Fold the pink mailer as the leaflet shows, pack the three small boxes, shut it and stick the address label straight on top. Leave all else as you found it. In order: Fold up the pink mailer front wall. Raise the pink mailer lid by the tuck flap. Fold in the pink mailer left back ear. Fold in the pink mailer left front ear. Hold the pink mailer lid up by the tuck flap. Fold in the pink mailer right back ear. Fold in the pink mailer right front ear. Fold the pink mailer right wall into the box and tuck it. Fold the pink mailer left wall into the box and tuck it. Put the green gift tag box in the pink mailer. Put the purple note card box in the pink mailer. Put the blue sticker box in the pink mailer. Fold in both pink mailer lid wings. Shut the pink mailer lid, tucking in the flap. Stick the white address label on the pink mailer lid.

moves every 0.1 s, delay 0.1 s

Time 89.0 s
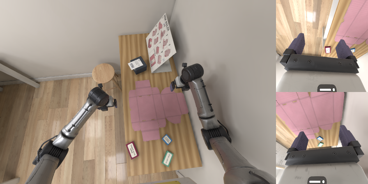C569 R567666323500600500600500510094e594647251 L455679299500600500599500510094e406644235 E494569

hold
R500497500 L500497500
R500490500e500491500 L500490500e500491500
R500482500e500482500 L500482500e500482500
R500477501e500477500 L500477500e500477500
R500478500e500478500 L500478500e500478500
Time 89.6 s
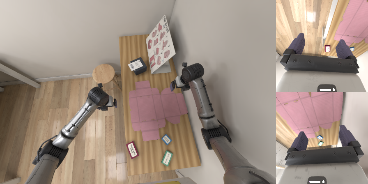C569 R569663322500600500599500512094e597647250 L457676296500600500599500512094e409644231 E494569

R500482500e500479499 L500482500e500479499
R500490500e500487499 L500490500e500487499
hold
hold
hold
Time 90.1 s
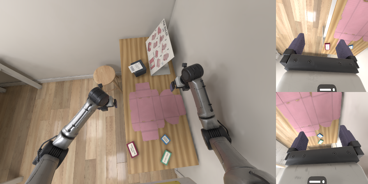C569 R563666320500600500599500511094e589648247 L450679294500600500599500511094e402645229 E494569

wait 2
R500501499
R498505496500497499500
R495512489500494499500e499505489
R492520481499490498500e497508481
R489527473499486497500e496510474
